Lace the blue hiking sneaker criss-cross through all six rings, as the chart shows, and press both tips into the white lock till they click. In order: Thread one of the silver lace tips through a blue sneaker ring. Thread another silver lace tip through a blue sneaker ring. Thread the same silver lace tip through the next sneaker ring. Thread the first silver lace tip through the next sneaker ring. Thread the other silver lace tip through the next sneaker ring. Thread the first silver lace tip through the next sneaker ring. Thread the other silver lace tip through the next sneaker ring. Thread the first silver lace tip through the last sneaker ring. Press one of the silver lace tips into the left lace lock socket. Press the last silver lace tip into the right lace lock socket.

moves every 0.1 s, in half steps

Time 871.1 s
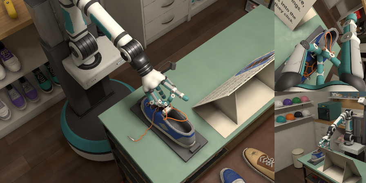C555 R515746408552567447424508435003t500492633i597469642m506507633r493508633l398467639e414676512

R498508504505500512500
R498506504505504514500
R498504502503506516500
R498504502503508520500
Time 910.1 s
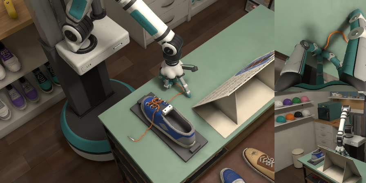C555 R521779458500600500408500462003t500492633i603467637m507507634r493507634l400468640e449654494

R496486496i494502504l500500499
R494474494i494502504
R494466492i495502503l501500500
R496470492i495501503l505501503
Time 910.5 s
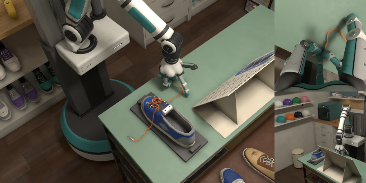C555 R521774456500600500407500462003t500492633i596469641m507507634r493507634l401468640e446653495

R498480494
R496490498
hold
hold
hold
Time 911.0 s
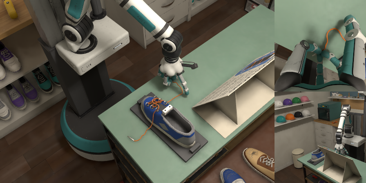C555 R521772456500600500407500462003t500492633i594469643m507507634r493507634l406469643e445653496

R498486498498498498500
R498468498494494494500
R496444498487492491500
R494424498483490487500
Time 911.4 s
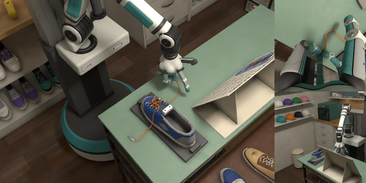C555 R521765455504600495409501459003t500492633i593469643m507507634r493507634l406469643e440650499

R496414498483488485500
R496412494483488487500
R493414490481488489500
R491414484481486489500
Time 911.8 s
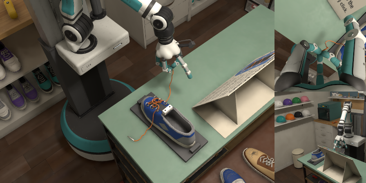C555 R520746454515597482414504450003t500492633i593469643m507507634r493507634l406469643e426647506

R487416477486488491500
R484420469488488493500
R482420463488488495500
R482416459486488495500
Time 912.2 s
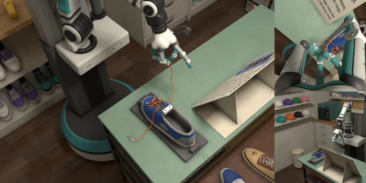C555 R518728447524594474419504441003t500492633i593469643m507507634r493507634l406469643e416646511

R480416457486488495500
R482420453488488497500
R483428443488490497500
R486438433490492497500
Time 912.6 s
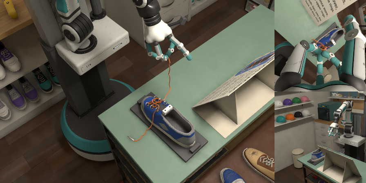C555 R514711436529590467425500434003t500492633i593469643m507507634r493507634l406469643e412646513

R488446425490492499500
R490452418490492499500
R494458418492494496500
R500468418494498496500
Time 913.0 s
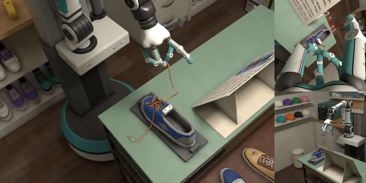C555 R513700419533587464429497430003t500492633i593469643m507507634r493507634l406469643e416646510

R508484417494502494500
R516498417496504492500
R520504421496506492500
R522506425496508492500
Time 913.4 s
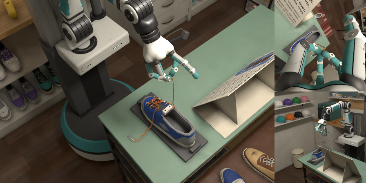C555 R516698400536585460427498431003t500492633i593469643m507507634r493507634l406469643e425647500

R524508431498506494500
R527510433498504496500
R529512438
R529514444
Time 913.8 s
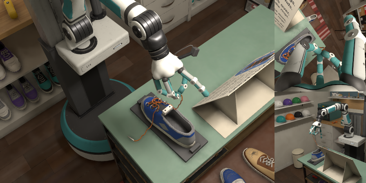C555 R523701385537583458425500434003t500492633i593469643m507507634r493507634l406469643e434651489

R529512448
R528512453
R520508465
R511504477
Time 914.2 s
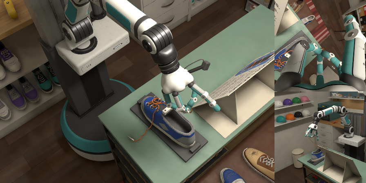C555 R529704375536583458425500434003t500492633i593469643m506507634r493507634l406469643e441656479

R503500490
R500500498500500498500
hold
hold
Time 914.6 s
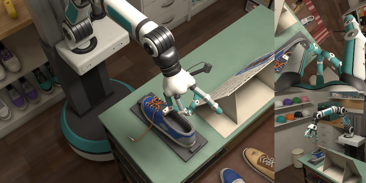C555 R530705373537583458425500434003t500492633i593469643m506507634r493507634l406469643e442657478

hold
R496496500
hold
R498496500e502510498
Re502518498
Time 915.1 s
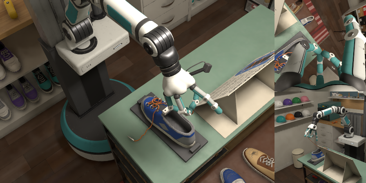C555 R530704373537583458425500434003t500492633i593469643m506507634r493507634l406469643e442658478

Re502524498
Re502530498
Re504536496
Re504538496
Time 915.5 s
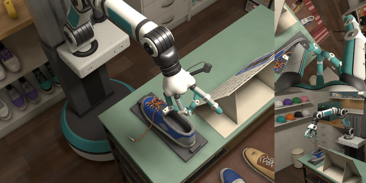C555 R530704373537583458425500434003t500492633i593469643m506507634r493507634l406469643e442664478

Re504540496
R496496500e506544494
Re508546492
Re508546492
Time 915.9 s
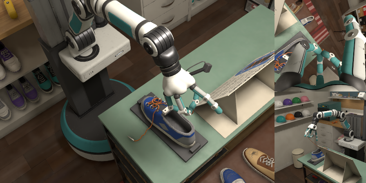C555 R530704373537583458425500434003t500492633i593469643m506507634r493507634l406469643e443673477

Re509546489
Re509548489
R498498500e511550487
Re511550487
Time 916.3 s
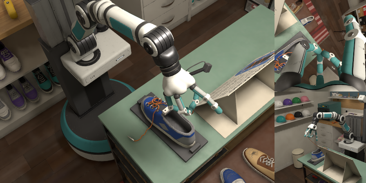C555 R530704373537583458425500434003t500492633i593469643m506507634r493507634l406469643e445684474

Re509542487
Re509534489
R498500502e508526492
Re504516496
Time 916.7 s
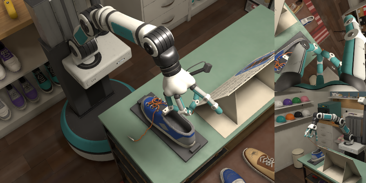C555 R530704373537583458425500434003t500492633i593469643m506507634r493507634l406469643e447691472

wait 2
R496500500
hold
R496498500
R494494508
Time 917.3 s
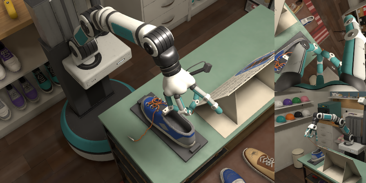C555 R530704374537583458425500434003t500492633i593469643m506507634r493507634l406469643e447692472

R491490518498500498500
R486480535
R480472547496500496500
R477468553496500496500
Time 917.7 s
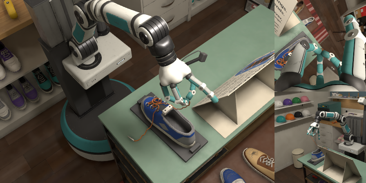C555 R527700382539581456425500434003t500492633i593469643m506507634r493507634l406469643e442686480

R477468555496500496500
R477468553
R475470553498500498500
R467472554498500498500
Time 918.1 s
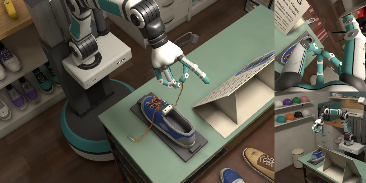C555 R522693394541579454425500434003t500492633i593469643m506507634r493507634l406469643e433680491

R457472554498500496500
R453474551498500496500
R452478545498500498500
R454482538
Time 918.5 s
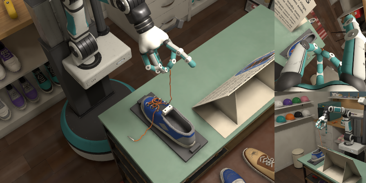C555 R513688404542577452425500434003t500492633i593469643m506507634r493507634l406469643e422676503

R454482530500500500500
R458488508
R463494484500500500500
R470500466
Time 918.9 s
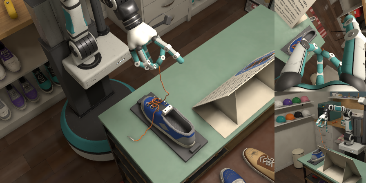C555 R505686406543577452425500434003t500492633i593469643m506507634r493507634l406469643e418675508

R480502459
R500508456
R518514453502500502500
R532516452
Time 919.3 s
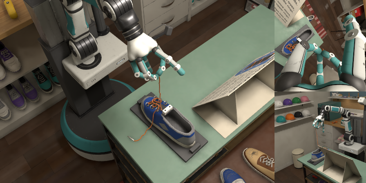C555 R506689394542578453425500434003t500492633i593469643m506507634r493507634l406469643e422676501

R538516452502502502500
R542518454502502502500
R544522454502500502500
R542524462502500502500
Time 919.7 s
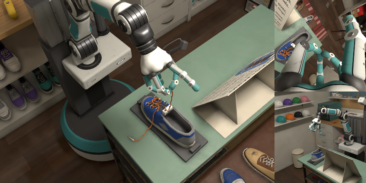C555 R516694384540580455425500434003t500492633i593469643m506507634r493507634l406469643e432680489

R538526468502500502500
R537526472502500502500
R537528472502500502500
R537528472502500502500
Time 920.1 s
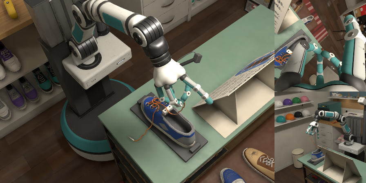C555 R525700378538582456425500434003t500492633i593469643m506507634r493507634l406469643e440685480

R535526474504500502500
R525518481502500502500
R515512487
R506502496500500500500
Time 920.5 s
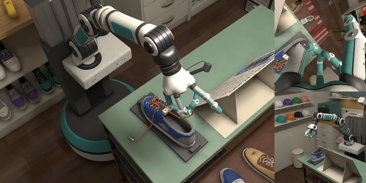C555 R530704374537583458425500434003t500492633i593469643m506507634r493507634l406469643e446691473

hold
hold
hold
hold
R496504502
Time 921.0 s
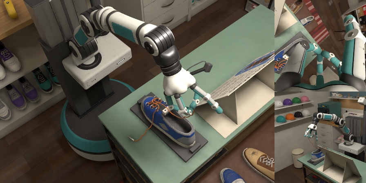C555 R530704374537583458425500434003t500492633i593469643m506507634r493507634l406469643e447692472

R494512504502498502500
R491518511504498504500
R489526513506500506500
R487530513506500506500
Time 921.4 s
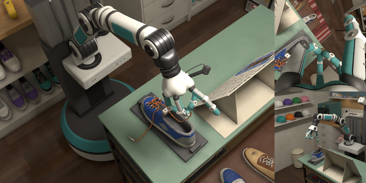C555 R529709375535585460425500434003t500492633i593469643m506507634r493507634l406469643e446690474

R487530513506500506500
R487528515506500506500
R489528517506500506500
R491528516506500504500
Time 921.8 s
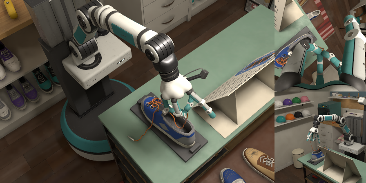C555 R527716379531588464425500434003t500492633i593469643m506507634r493507634l406469643e444689476

R491524516506500504500
R491522516506500506500
R491522516506500506500
R495520516504500504500
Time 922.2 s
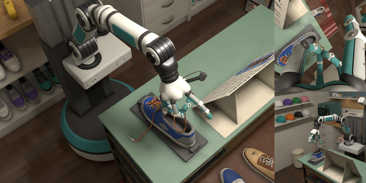C555 R525722382528591469425500434003t500492633i593469643m506507634r493507634l406469643e443687478

R497518518504500502500
R501514518502500502500
R503512520502500502500
R505512522502500502500
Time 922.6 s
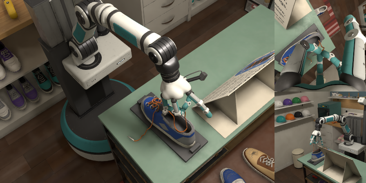C555 R526726387526592471425500434003t500492633i593469643m506507634r493507634l406469643e443686480

R505512522502500502500
R505512522504502502500
R503512522
R503510522502502500500
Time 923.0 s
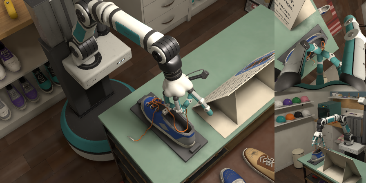C555 R528729391525593472425500434003t500492633i593469643m506507634r493507634l406469643e443685482

R501510522502504500500
R501510520502506500500
R501512520502504500500
R499510522502502498500
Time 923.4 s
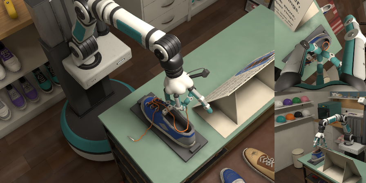C555 R529732396524593473422501437003t500492633i593469643m506507634r493507634l406469643e442684484

R495510522
R491510522500502498500
R489510521498502498500
R487508521496500498500
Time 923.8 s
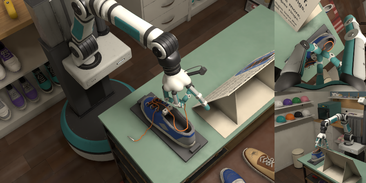C555 R527735401525592471422502438003t500492633i593469643m506507634r493507634l406469643e438682489

R487510523496498498500
R487510523496496496500
R487508521496496496500
R487506519494496496500
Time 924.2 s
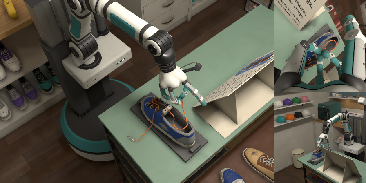C555 R525737405527591469423502436003t500492633i593469643m506507634r493507634l406469643e433679494

R487506519494496496500
R489504515494496498500
R490502509
hold
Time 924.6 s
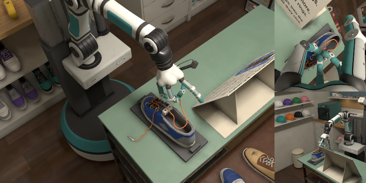C555 R524738408530589466425500434003t500492633i593469643m506507634r493507634l406469643e430678498

R496500502
R498498502500500498500
hold
hold
hold
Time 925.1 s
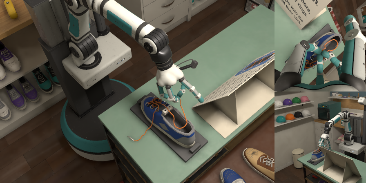C555 R524738409530589466425500434003t500492633i593469643m506507634r493507634l406469643e429678498

R494498502498498500500
R492500506496498498500
R489504513492496494500
R487508517488494493500
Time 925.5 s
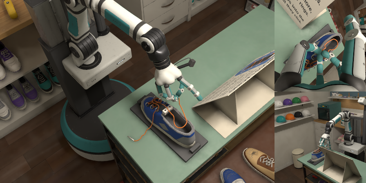C555 R523739410532587463426499433003t500492633i593469643m506507634r493507634l406469643e427677501

R485508515486494491500
R482508509483496487500
R480510499483500481500
R478508493483504477500
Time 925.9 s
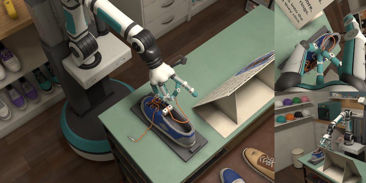C555 R520741411543577453427499431003t500492633i593469643m506507634r493507634l406469643e419675507

R479508489485504477500
R481508489487504479500
R486508491491504486500
R488506493496502492500
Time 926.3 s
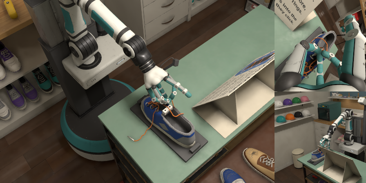C555 R517743409551566445426503433003t500492633i593469643m506507634r493507634l406469643e414675512

R492508492
R492508492
R494506496
R496502498
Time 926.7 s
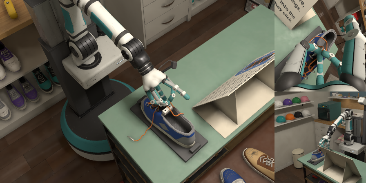C555 R515744408552565445425503433003t500492633i593469643m506507634r493507634l406469643e414675512

hold
hold
R498500500
hold
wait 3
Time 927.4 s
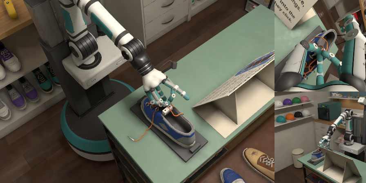C555 R515745407552565445425503433003t500492633i593469643m506507634r493507634l406469643e414675512

R496500500500498498500
R494504502502498500500
R494506504502498502500
R496506504502498504500
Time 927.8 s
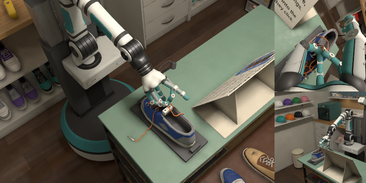C555 R515746408552566446426504432003t500492633i593469643m506507634r493507634l406469643e414675512

R496506504504500508500
R496506504505502512500
R498506502505504514500
R498506502503506516500
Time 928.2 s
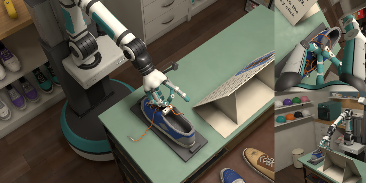C555 R515748409546572448425500433003t500492633i593469643m506507634r493507634l406469643e416675510

R498504500501506518500
R498504500501506518500
R500502502499508518500
R500502500499508518500
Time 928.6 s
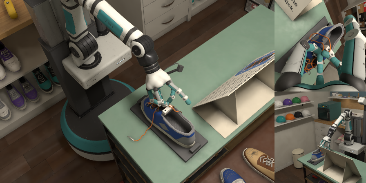C555 R514749409533577446423489437003t500492633i593469643m506507634r493507634l406469643e419675508

R500502500499508518500
R500500500499510518500
R500502500499508516500
R500502500499506512500
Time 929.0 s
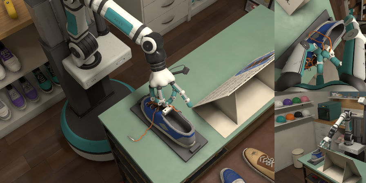C555 R514749409519580444421478443003t500492633i593469643m506507634r493507634l406469643e424676505

R500500500498504508500
hold
hold
hold
R498500498t500504497i502500499m497497497r504497497l499500499
